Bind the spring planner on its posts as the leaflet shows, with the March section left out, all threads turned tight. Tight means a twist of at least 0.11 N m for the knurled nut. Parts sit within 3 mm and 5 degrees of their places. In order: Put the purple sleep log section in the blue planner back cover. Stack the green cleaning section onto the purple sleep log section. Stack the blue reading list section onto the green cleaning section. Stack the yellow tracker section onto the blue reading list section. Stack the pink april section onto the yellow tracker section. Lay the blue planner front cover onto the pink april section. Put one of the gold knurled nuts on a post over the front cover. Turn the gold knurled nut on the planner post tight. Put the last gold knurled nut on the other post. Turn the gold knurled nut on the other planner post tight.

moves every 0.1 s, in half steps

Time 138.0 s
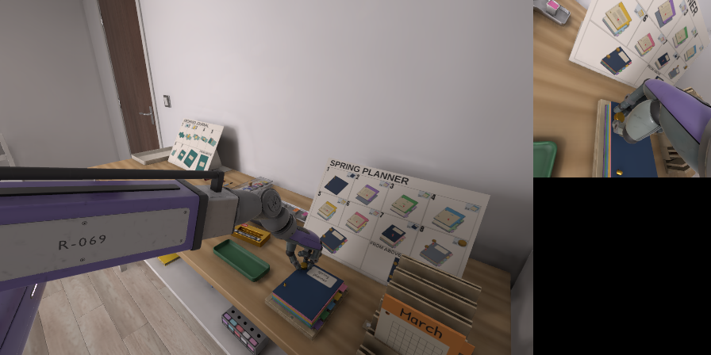C522 R525616377503600492597499524012t515534621i524559622m506562623r492529564l483531556e480559354

R506498497497622497500
R506498497496626498500
R504498496496626501500
R504496496496624501500
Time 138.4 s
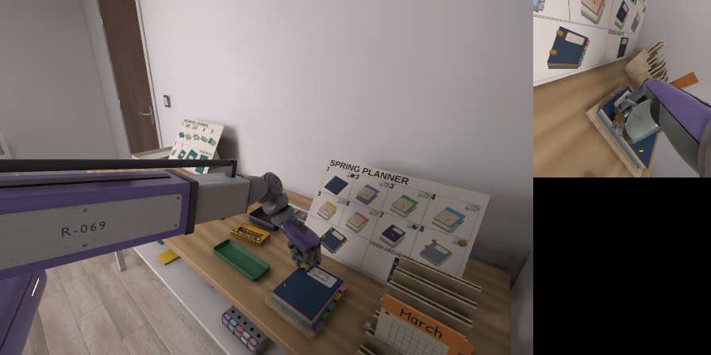C522 R526616377496600492585499447012t515533622i524559622m506561623r492529564l483531556e486560374

R504496496496624501500
R503498494497626503500
R503496494497620503500
R502496496497602503500
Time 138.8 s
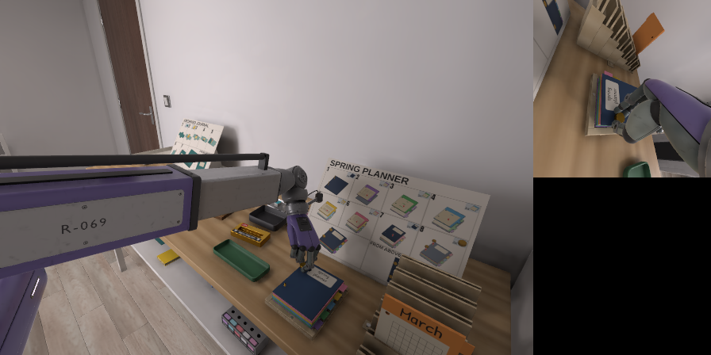C522 R526616377491600497521499402011t515533622i524559622m506561623r492529564l483531556e504561387

R502496496497576503500t502511497i499496499m500495498r500500499
R500496497500542503500t502502500i500499500m500499500r500500499l500499500
Rt503500500i500501500m500500499r499500500l500500499
Rt503500499m500500499r499500500l500501500
